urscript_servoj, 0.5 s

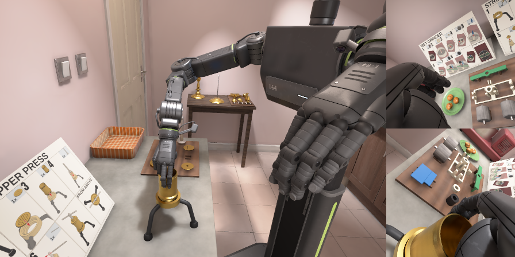R joints 64 43 -92 104 62 -41 8, 474 -74 179, -2 -3 -100, 52 85 -3, 63, tips 12 1 104, 20 77 105, 5 77 105, -8 34 54, -18 33 48. L joints 145 85 -129 124 80 -72 41, 453 344 463, 0 0 -100, -100 0 0, 81, tips 13 10 103, 18 -89 104, 3 -90 105, -11 -90 102, -24 -88 86. Torso joints 887. Base. Camera 669 479 599, -40 -82 -40, -91 42 4
servoj([1.1191, 0.7544, -1.5996, 1.8193, 1.0758, -0.7195, 0.1402]) # right
rq_move(54) # right
set_thumb([0.012, 0.001, 0.104]) # right
set_index([0.020, 0.077, 0.105]) # right
set_middle([0.005, 0.077, 0.105]) # right
set_ring([-0.008, 0.034, 0.054]) # right
set_little([-0.018, 0.033, 0.048]) # right
servoj([2.5340, 1.4765, -2.2455, 2.1653, 1.3885, -1.2582, 0.7079]) # left
rq_move(0) # left
set_thumb([0.013, 0.010, 0.103]) # left
set_index([0.018, -0.089, 0.104]) # left
set_middle([0.003, -0.090, 0.105]) # left
set_ring([-0.011, -0.090, 0.102]) # left
set_little([-0.024, -0.088, 0.086]) # left
set_torso([0.887])
set_base([0.000, 0.000, 0.0000])

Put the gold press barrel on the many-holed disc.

servoj([1.1849, 0.5376, -1.5663, 1.3448, 1.9543, -1.1693, -1.4671]) # right
rq_move(89) # right
set_thumb([0.013, 0.007, 0.104]) # right
set_index([0.020, 0.073, 0.105]) # right
set_middle([0.005, 0.074, 0.105]) # right
set_ring([-0.008, 0.034, 0.055]) # right
set_little([-0.018, 0.033, 0.049]) # right
servoj([2.5336, 1.4786, -2.2461, 2.1676, 1.3869, -1.2583, 0.7086]) # left
set_torso([0.888])
set_base([0.000, 0.000, 0.0003])
